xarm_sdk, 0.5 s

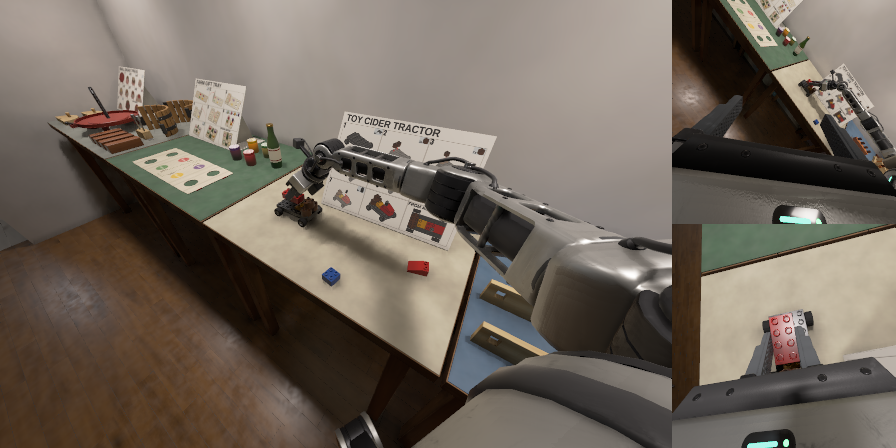R 693 -178 81, 57 33 -75, 51 -86 1, 30. L 333 411 372, 71 -55 -44, -39 -83 40, 110. Base. Head -26 40. Camera 116 -38 453, 68 -34 -65, -44 -90 0
right.set_servo_cartesian([693.1, -178.3, 80.8, 179.6, -41.3, 31.0])
right.set_gripper_position(235)
left.set_servo_cartesian([333.5, 411.0, 371.9, 137.2, -53.4, 11.7])
left.set_gripper_position(850)
base.move(0.0, 0.0, 0.0)
head.move(-26.3, 40.5)

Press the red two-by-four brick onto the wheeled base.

right.set_servo_cartesian([711.2, -172.4, 79.2, 179.6, -41.2, 31.1])
right.set_gripper_position(159)
left.set_servo_cartesian([333.5, 411.0, 371.8, 137.3, -53.4, 11.7])
head.move(-26.2, 40.4)
